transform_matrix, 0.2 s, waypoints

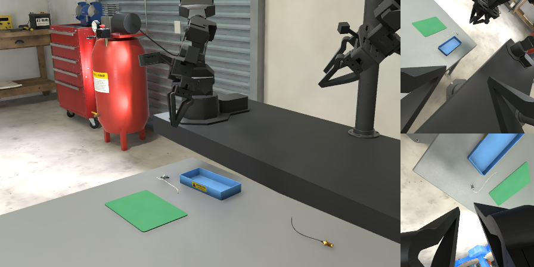R 401 -64 971, 37 4 -93, 37 91 18, 23. L 223 223 1090, 28 -67 -69, -81 -55 21, 66. Camera 894 796 1250, -52 -80 -30, -83 56 -3
right matrix: -0.852 0.368 0.373 0.401 0.410 0.911 0.037 -0.064 -0.326 0.184 -0.927 0.971; gripper: 0.023
left matrix: 0.518 -0.809 0.279 0.223 -0.499 -0.551 -0.669 0.223 0.695 0.207 -0.689 1.090; gripper: 0.066

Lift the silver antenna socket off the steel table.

right matrix: -0.832 0.310 0.460 0.418 0.326 0.944 -0.046 -0.042 -0.448 0.112 -0.887 0.945
left matrix: 0.517 -0.809 0.280 0.223 -0.501 -0.551 -0.668 0.223 0.695 0.205 -0.690 1.090
